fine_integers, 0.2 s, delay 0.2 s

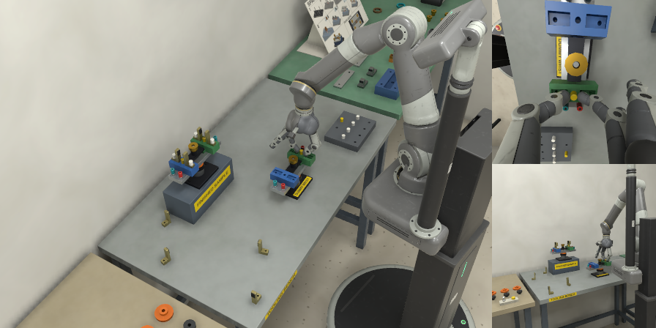R 484 58 132, 3 2 -100, 98 20 4, 13, tips 0 -19 175, 30 102 174, 0 17 178, -30 94 176. Base. Camera -455 1213 1494, 53 -49 -69, -72 -69 -6
48444,5760,13177,19790,24205,526,1262,0,-1936,17487,3034,10184,17409,0,1657,17792,-3034,9422,17619,0,0,0

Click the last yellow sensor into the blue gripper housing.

48405,5766,14413,19794,24197,535,1993,0,-2326,17590,3034,11439,16601,0,2014,17789,-3034,11439,16429,-3,-3,0
